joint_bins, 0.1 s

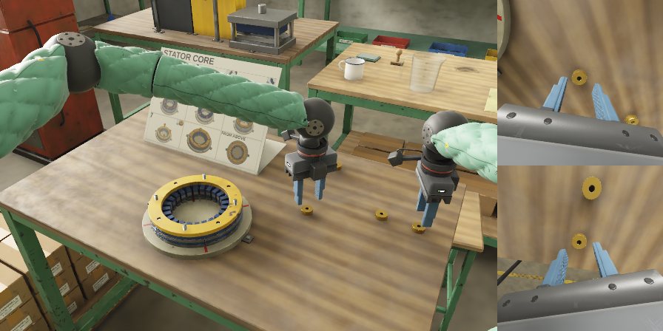R joints 100 50 -111 89 -83 76 -72, 863 -381 52, 0 0 -100, 95 33 0, 43. L joints 99 12 -109 84 101 -74 116, 819 -124 53, -1 0 -100, 73 -69 -1, 43. Torso joints 630. Base. Camera 50 -356 677, 74 38 -56, 43 -90 -3

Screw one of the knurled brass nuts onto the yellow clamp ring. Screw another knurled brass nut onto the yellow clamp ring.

128 128 128 128 128 128 128 100 128 128 128 128 128 128 128 100 128 128 128 128
